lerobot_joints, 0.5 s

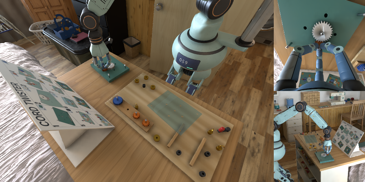R joints 36 43 87 7 43 -107, 442 -338 850, 1 0 -100, 41 91 0, 6, tips 0 -12 147, 9 5 146, -9 6 147. Torso joints 270. Base. Camera 741 173 1306, -47 -42 -78, -64 76 -2
{"j1.pos": 35.9, "j2.pos": 43.4, "j3.pos": 86.5, "j4.pos": 7.0, "j5.pos": 43.2, "j6.pos": -106.8, "grip.pos": 4, "thumb_x.pos": 0.0, "thumb_y.pos": -11.8, "thumb_z.pos": 146.6, "index_x.pos": 9.2, "index_y.pos": 5.2, "index_z.pos": 146.3, "middle_x.pos": -9.5, "middle_y.pos": 5.6, "middle_z.pos": 146.8, "t1.pos": 269.9, "forward.pos": 0.0, "left.pos": 0.0, "turn_left.pos": 0.0}

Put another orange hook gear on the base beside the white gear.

{"j1.pos": 33.8, "j2.pos": 38.5, "j3.pos": 88.3, "j4.pos": 6.3, "j5.pos": 46.1, "j6.pos": -104.0, "grip.pos": 14, "thumb_x.pos": 0.0, "thumb_y.pos": -18.3, "thumb_z.pos": 146.5, "index_x.pos": 15.2, "index_y.pos": 9.2, "index_z.pos": 146.3, "middle_x.pos": -15.5, "middle_y.pos": 9.6, "middle_z.pos": 146.8, "t1.pos": 270.0, "forward.pos": 0.0, "left.pos": 0.0, "turn_left.pos": 0.0}
